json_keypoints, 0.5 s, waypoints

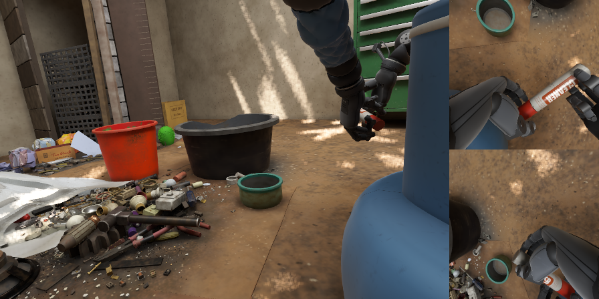R 548 6 298, 10 91 -41, 24 -42 -88, 23, tips 16 29 123, 26 69 124, 6 70 124, -13 42 57. L 427 11 262, 12 -90 -42, -22 -43 87, 44, tips 17 -17 123, 26 -77 124, 6 -77 125, -13 -40 66. Camera -244 457 398, 97 -5 -24, -7 -99 -10
{"right": {"points": [536.1, -102.6, 346.3, 542.9, 15.4, 316.5, 553.3, -2.7, 278.5], "thumb": [16.4, 29.3, 122.9], "index": [25.5, 68.9, 124.4], "middle": [5.6, 69.6, 123.7], "ring": [-13.5, 42.3, 57.1]}, "left": {"points": [411.9, 119.3, 311.4, 419.8, -2.7, 289.4, 433.8, 25.0, 233.7], "thumb": [17.1, -16.9, 123.0], "index": [26.3, -77.1, 124.4], "middle": [5.6, -77.2, 124.5], "ring": [-13.1, -40.1, 66.4]}}

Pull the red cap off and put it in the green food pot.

{"right": {"points": [536.0, -102.6, 346.5, 544.6, 12.4, 310.2, 551.5, 0.4, 285.1], "thumb": [18.9, 48.5, 116.5], "index": [24.6, 57.2, 121.4], "middle": [5.6, 61.1, 121.1], "ring": [-13.3, 41.5, 57.8]}, "left": {"points": [412.2, 119.5, 311.5, 421.7, 0.7, 283.1, 432.5, 22.0, 240.1], "thumb": [17.1, -23.4, 123.1], "index": [25.9, -69.4, 124.4], "middle": [5.6, -67.4, 124.5], "ring": [-13.3, -40.2, 65.7]}}
